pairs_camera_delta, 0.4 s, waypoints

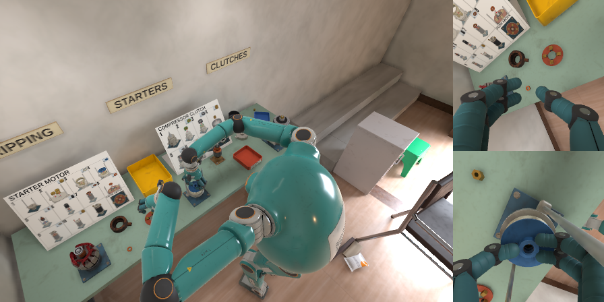R -161 184 1205, 2 70 72, 94 23 -25, 18, tips 0 -19 129, 12 16 131, -12 16 131. L -311 235 937, -54 42 73, 84 26 48, 19, tips 0 19 145, 12 -17 146, -12 -17 146. Base. Camera 1087, 0 -68 -73

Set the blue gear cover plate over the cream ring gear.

R: position x=+0 y=+4 z=+4 grip=+5 thumb thumb_x=+0 thumb_y=-3 thumb_z=+0 index index_x=+0 index_y=+3 index_z=+0 middle middle_x=+0 middle_y=+3 middle_z=+0 | L: thumb thumb_x=+0 thumb_y=+0 thumb_z=+0 index index_x=+0 index_y=+0 index_z=+0 middle middle_x=+0 middle_y=+0 middle_z=+0 | base forward=+0 left=+0 turn_left=+0.0
